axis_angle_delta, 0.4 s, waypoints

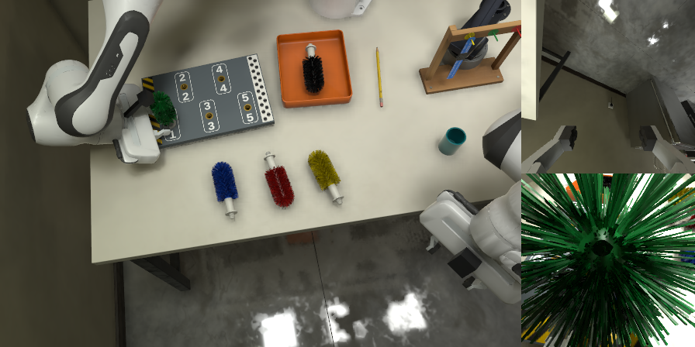R 644 -409 51, -75 38 -54, 45 89 0, 33. L 516 263 170, 40 -9 -91, 10 99 -5, 70. Camera 826 150 1013, -23 -29 -93, -68 73 -6

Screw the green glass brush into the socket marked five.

right position: -0.2 -0.9 0.1; rotation: 0.01 0.00 -1.00 32.6
left position: 0.0 0.1 0.0; rotation: -0.37 -0.92 -0.16 0.2
